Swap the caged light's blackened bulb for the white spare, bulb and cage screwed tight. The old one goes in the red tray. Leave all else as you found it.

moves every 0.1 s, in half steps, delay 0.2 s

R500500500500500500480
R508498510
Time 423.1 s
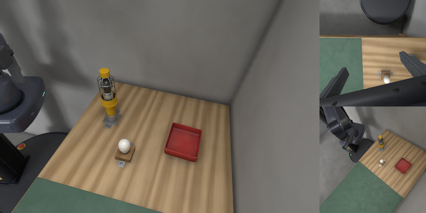C546 R421578327500600500493500600110e356506380

R522494525500498500500
R543488545
R561482565
R574480578
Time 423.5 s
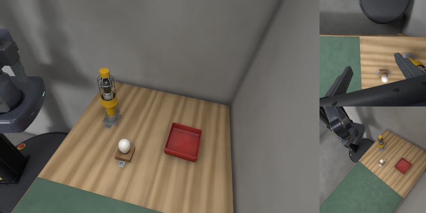C546 R425577331500600500493500600090e357506380

R580480584500502500500
R582480588500504500500
R582480588501504498500
R580484584501506498500
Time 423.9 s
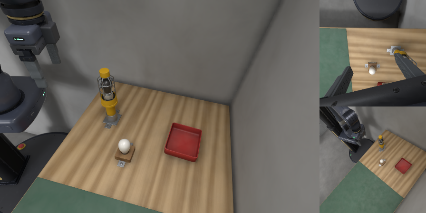C546 R441573348500600499493501600090e361506379

R576488579503510499500
R562494564502510501500
R543500545500506500500
R521502522501502498500
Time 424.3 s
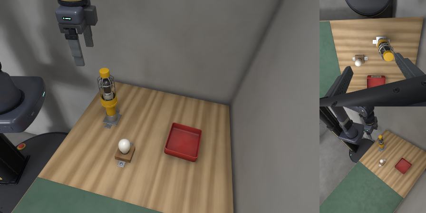C546 R458570367500600500499500600090e372508379

R506500509
hold
hold
hold
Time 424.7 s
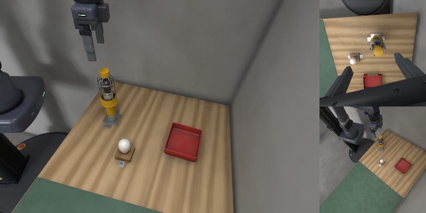C546 R462570371500600500501500600090e378509380

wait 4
R499506502500514500474
R501516505500534500500
R503520507500560500500
R503520507500584500500
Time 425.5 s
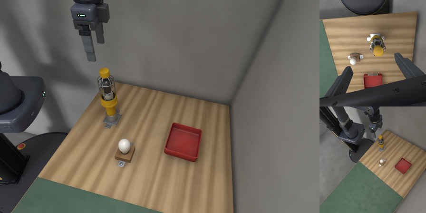C546 R462571371500600500505500600089e378509380

R500520507500598500500
R500520507500606500500
R501520505498608499500
R501520505498606499500
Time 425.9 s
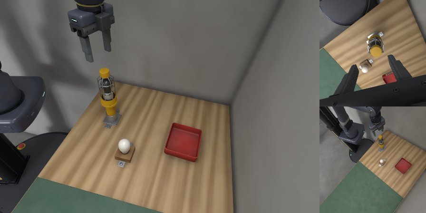C546 R463575373500600500559500581064e379510380

R501520505501606498500
R501520503501608498500
R499520502500608500500
R499520502500606500500
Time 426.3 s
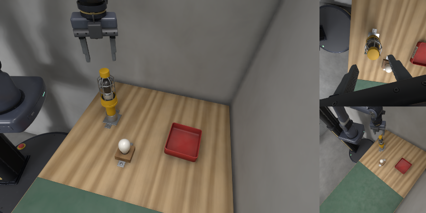C546 R463580375500600500599500512064e379510381

R499522502500606500500
R500522500498608499500
R500522500498604499500
R499520502500594500500
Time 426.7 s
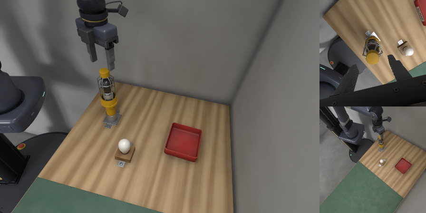C546 R463585375500600500577500436064e380510381

R499520502500570500500
R498520499500542500500
R498520499500518500500
R498518499501504498460
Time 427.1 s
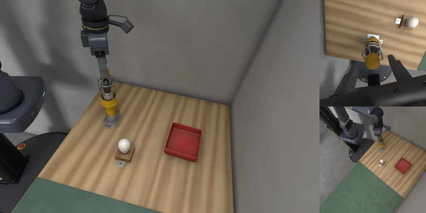C546 R464590375500600500519500402064e381511381

R498512499501500498460
R498504499500500500460
R500498500500500500460
R500498500500500500460
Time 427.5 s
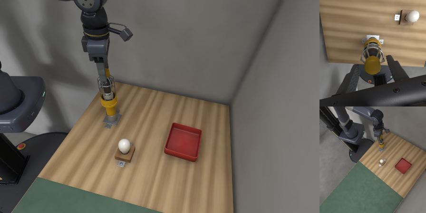C546 R464594375500600500511500401053e382511381

R498498499500500500465
hold
hold
hold
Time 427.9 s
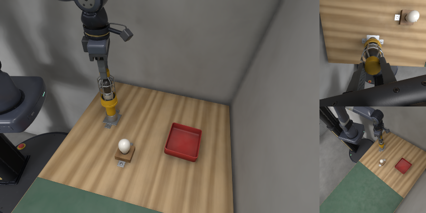C546 R464594375500600500510500401030e382511381

hold
R498500499500472500500
R498498499500440500500
R498498499500414500500
R498498499500398500500
R498498499500390500500
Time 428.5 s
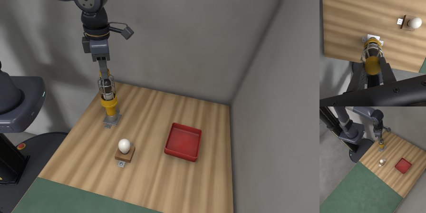C546 R464594375500600500531500405030e382511381

R498498499500390500500
R498498499500390500500
R498498499500390500500
R498498499500392500500
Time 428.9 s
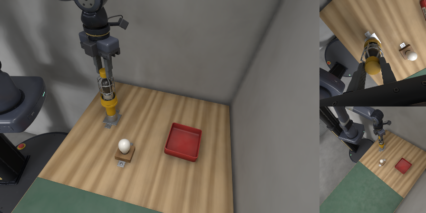C546 R464594375500600500590500457030e382511381

R498498499500390500500
R498498499500390500500
R498498499500390500500
R498498499500392500500
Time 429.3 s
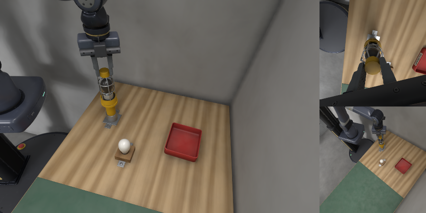C546 R464593375500600500593500537030e382511381

R498498499500390500500
R498498499499388502500
R498498499499390502500
R498498499499390502500
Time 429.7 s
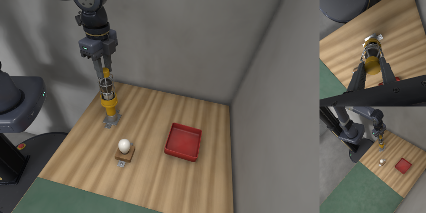C546 R464593375501600500535500594030e382511381

R498498499500390500500
R497498498500390500500
R498498499500392500500
R498498499500390500500
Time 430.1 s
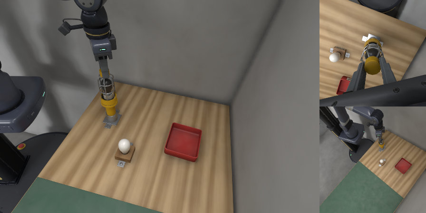C546 R464593375500600500453500588030e382511381

R498498499500388500500
R498498499500392500500
R498498499500392500500
R498498499500388500500
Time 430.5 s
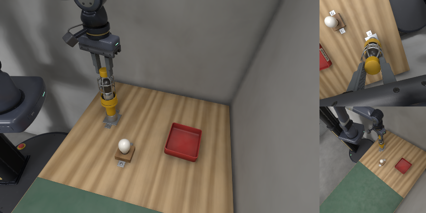C546 R464593375500600500401500515030e382511381

R498498499500390500500
R498498499500390500500
R498498499500392500500
R498498499500408500500
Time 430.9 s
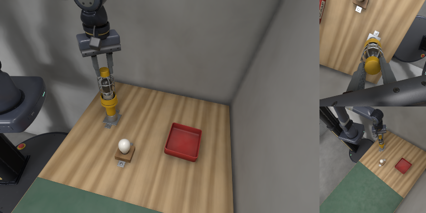C546 R464593375500600500416500446030e382511381

R498498499500428500500
R498498499500460500500
hold
hold
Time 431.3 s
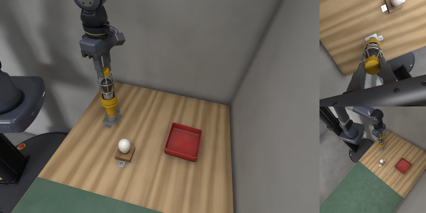C546 R464593375500600500470500405030e382511381

R498498499500500500511
hold
hold
hold
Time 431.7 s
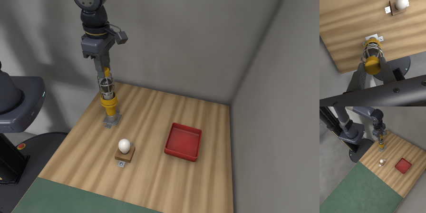C546 R464593375500600500476500403030e382511381

R498500499500504500500
R498500499500528500500
R498500499500556500500
R498500499500584500500
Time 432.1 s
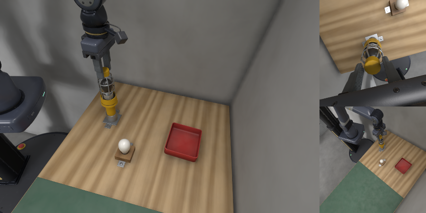C546 R464593375500600500475500403041e382511381

R500500500500602500500
R500498500500608500500
R498498499500610500500
R498498499500610500500
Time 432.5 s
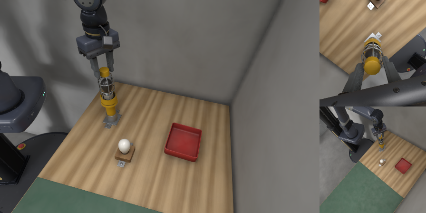C546 R464593375500600500426500433041e382511381

R498500499500608500500
R498500499500610500500
R498500499500610500500
R498498499500610500500
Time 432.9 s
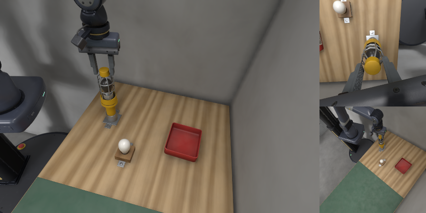C546 R464593375500600500402500521041e382511381

R500498500500610500500
R500498500500610500500
R498500499500610500500
R498500499500610500500
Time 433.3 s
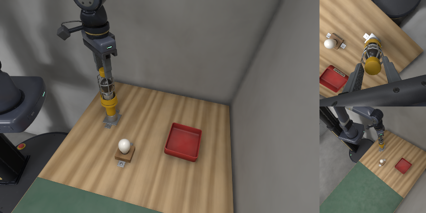C546 R464593375500600500441500581041e382511381

R498500499500610500500
R498500499500610500500
R498498499500610500500
R500498500500608500500
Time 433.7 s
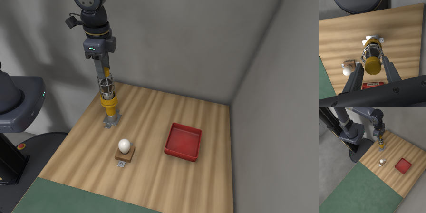C546 R464593375500600500520500598041e382511381

R500500500500610500500
R498500499500610500500
R498498499498610499500
R498498499498610499500
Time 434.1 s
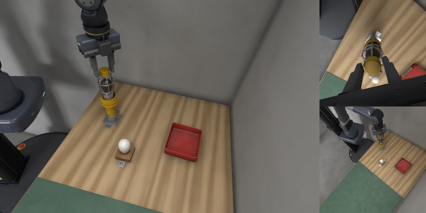C546 R464593375500600500586500551041e382511381

R498500499501610498500
R498500499501610498500
R500498500500608500500
R500498500500610500500
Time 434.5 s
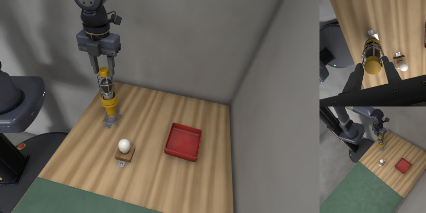C546 R464593375500600500595500470041e382511381

R498500499500608500500
R498500499500592500500
R498500499500572500500
R498498499500540500500
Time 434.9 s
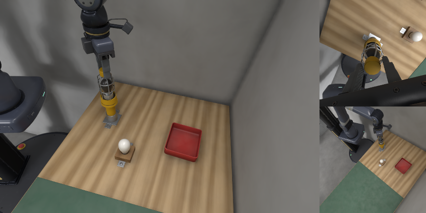C546 R464593375500600500543500410041e382511381

R498498499500514500500
hold
R500500500500500500460
hold
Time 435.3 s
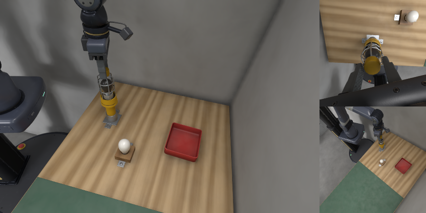C546 R464593375500600500510500401041e382511381

hold
hold
hold
hold
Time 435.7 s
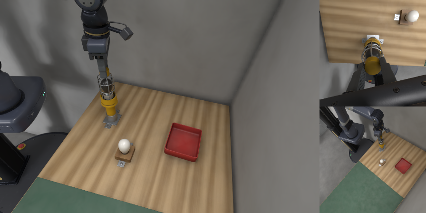C546 R464593375500600500510500401030e382511381

R498498499498470499500
R498498499500440500500
R498498499500416500500
R498498499500400500500
R498498499500392500500
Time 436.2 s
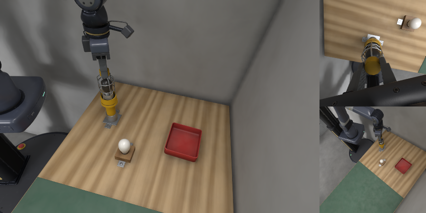C546 R464593375500600500540500408030e382511381

R498498499500390500500
R498498499500388500500
R498498499500392500500
R498498499500392500500
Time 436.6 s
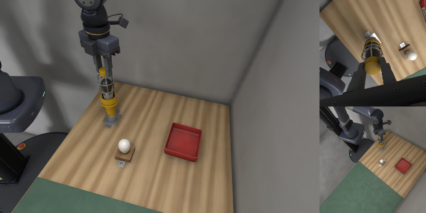C546 R464593375500600500590500457030e382511381

R498498499500390500500
R498498499500388500500
R498498499500390500500
R498498499500390500500
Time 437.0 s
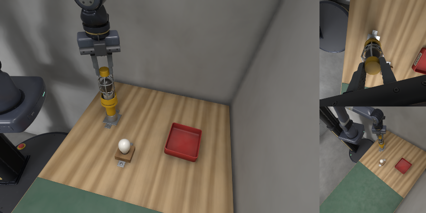C546 R464593375500600500593500538030e382511381

R498498499500392500500
R498498499499390502500
R498498499499390502500
R497498498499392502500
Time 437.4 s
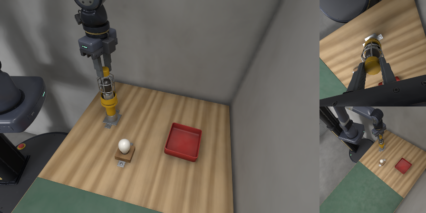C546 R464592375501600500525500597030e382511381

R497498498499388502500
R498498499499390502500
R498498499499390502500
R498498499500390500500
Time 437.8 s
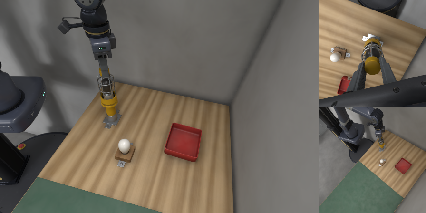C546 R464592375501600500454500589030e382511381

R498498499500390500500
R498498499500392500500
R498498499500392500500
R498498499500390500500
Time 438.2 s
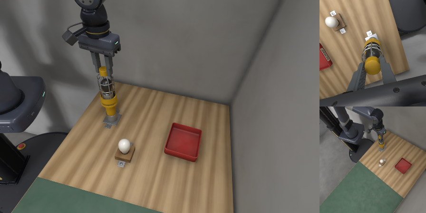C546 R464592375500600500403500525030e382511381

R498498499500388500500
R498498499499390502500
R498498499499394502500
R498498499500408500500
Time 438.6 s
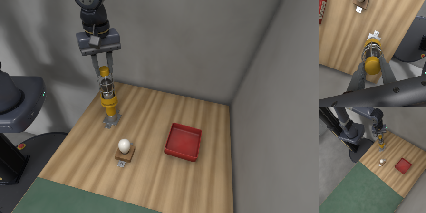C546 R464592375500600500416501445030e382511381

R498498499499428502500
R498498499499458502500
hold
hold
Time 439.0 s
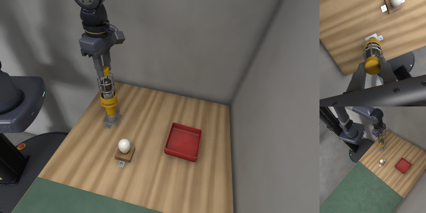C546 R464592375500600500470500405030e382511381

hold
R498498499500500500511
hold
hold
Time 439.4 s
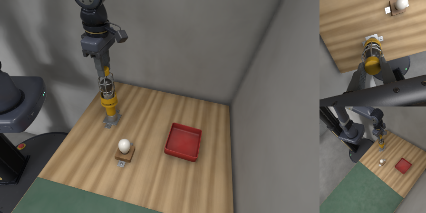C546 R464592375500600500476500403030e382511381

R498500499
R498500499500516500500
R498500499500542500500
R498500499500570500500
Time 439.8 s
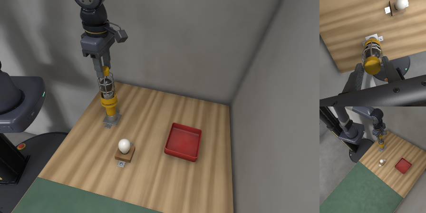C546 R464592375500600500475500403041e382511381

R498498499500594500500
R498498499500596500500
R498498499500582500500
R500500500500556500500
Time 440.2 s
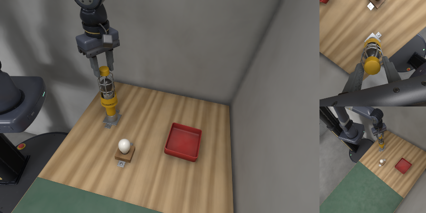C546 R464592375500600500426500432041e382511381

R500500500500526500500
hold
hold
R498498499500498500460
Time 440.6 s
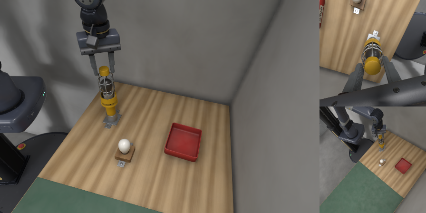C546 R464592375500600500408500461041e382511381

hold
hold
hold
hold
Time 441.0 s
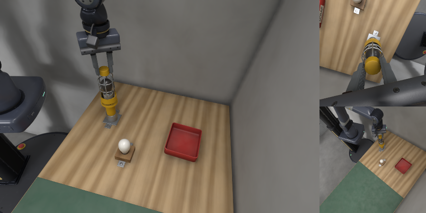C546 R464592375500600500408500461031e382511381

hold
R498500499500486500500
R498498499500458500500
R498498499500442500500
R498496499500442500500
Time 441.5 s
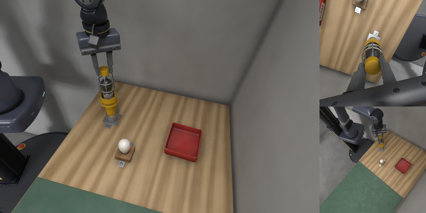C546 R464592375500600500412500453030e382511381

R498496499500444500500
R498496499500446500500
R498494499500442500500
R498494499500436500500
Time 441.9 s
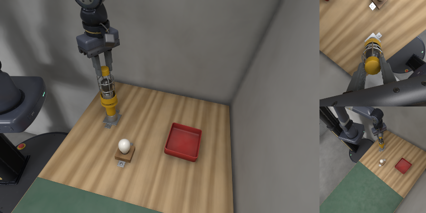C546 R464592375500600500440500420030e382511381

R497494498500450500500
R498498499500476500500
hold
hold
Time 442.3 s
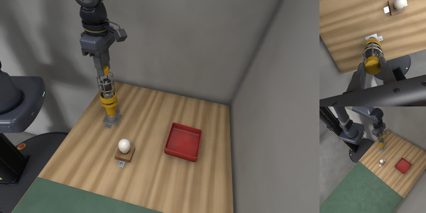C546 R464591375500600500475500403030e381510381

hold
R498484499
R498466499500502500500
R498448499500508500500
R498436499500520500500
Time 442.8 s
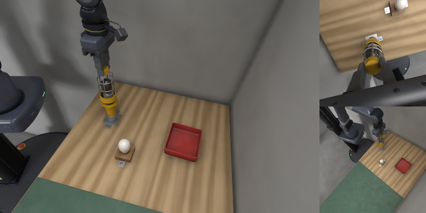C546 R464590375500600500476500403030e381510381

R498430499500544500500
R498428499500566500500
R498432496500580500500
R494442491500586500500
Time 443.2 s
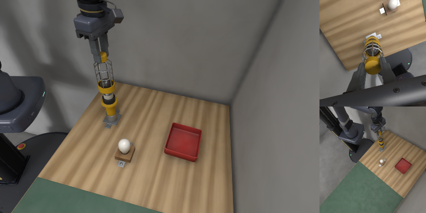C546 R464577375500600500459500409030e379510381

R486458477500592500500
R475474464500600500500
R468496452500602500500
R463512445500604500500
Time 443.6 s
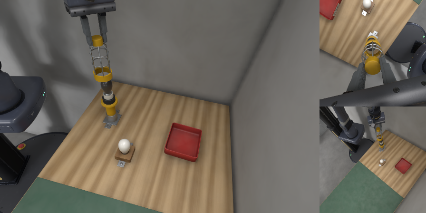C546 R462564373500600500412500452030e377509381

R463528445500604500500
R466538449499604502500
R471546456499602502500
R473552460500602500500
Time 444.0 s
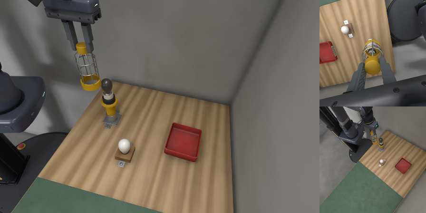C546 R455566361501600500404500529030e371508379

R475556464498600499500
R478560468500600500500
R482562475500596500500
R485564479500594500500
